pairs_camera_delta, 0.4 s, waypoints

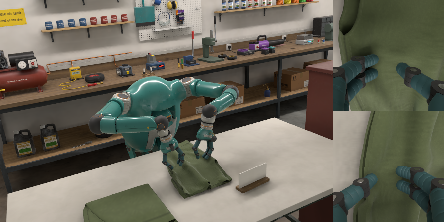R 45 260 1493, 30 87 40, 85 -43 29, 26, tips 0 -25 147, 12 18 146, -12 19 147. L 177 227 1553, -14 96 23, -89 -2 -46, 25, tips 0 20 146, 12 -22 148, -12 -23 148. Base. Camera 781, -8 -94 -33

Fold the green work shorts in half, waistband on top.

R: position x=+2 y=-24 z=-12 rotation rx=-0.6 ry=-0.7 rz=+0.6 grip=+3 thumb thumb_x=+0 thumb_y=+1 thumb_z=-2 index index_x=+0 index_y=+4 index_z=+0 middle middle_x=+0 middle_y=+3 middle_z=+0 | L: position x=+4 y=-24 z=-11 rotation rx=-0.3 ry=+0.0 rz=-1.4 grip=+3 thumb thumb_x=+0 thumb_y=+3 thumb_z=+0 index index_x=+0 index_y=+0 index_z=-1 middle middle_x=+0 middle_y=+0 middle_z=-1 | base forward=+0 left=+0 turn_left=+0.0
